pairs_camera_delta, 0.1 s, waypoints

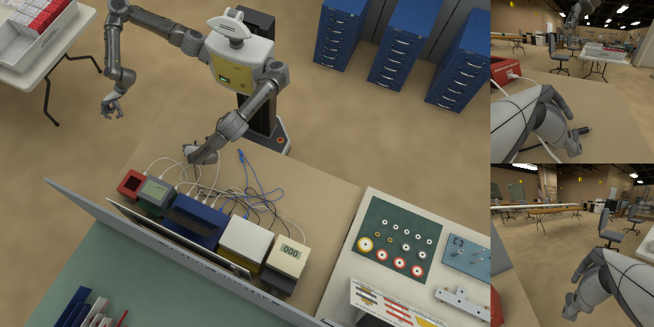R -663 -229 1934, 7 84 54, -100 7 2, 10, tips 17 32 122, 18 70 123, 7 47 80, -11 43 71. L -276 -99 2059, 5 -26 97, 100 -1 -6, 10, tips 17 -32 122, 18 -70 123, 7 -47 80, -11 -43 71. Base. Camera 1838, -5 -43 -90

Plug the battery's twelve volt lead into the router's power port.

R: position x=-1 y=+0 z=+0 rotation rx=-0.1 ry=+0.0 rz=+0.3 grip=+1 thumb thumb_x=+0 thumb_y=+0 thumb_z=+0 index index_x=+0 index_y=+0 index_z=+0 middle middle_x=+0 middle_y=+0 middle_z=+0 ring ring_x=+0 ring_y=+0 ring_z=-1 | L: position x=+0 y=+0 z=+0 rotation rx=-0.2 ry=-0.5 rz=-0.6 grip=+1 thumb thumb_x=+0 thumb_y=+0 thumb_z=+0 index index_x=+0 index_y=+1 index_z=+0 middle middle_x=+0 middle_y=+0 middle_z=+0 ring ring_x=+0 ring_y=+0 ring_z=+0 | base forward=+0 left=-1 turn_left=+0.0
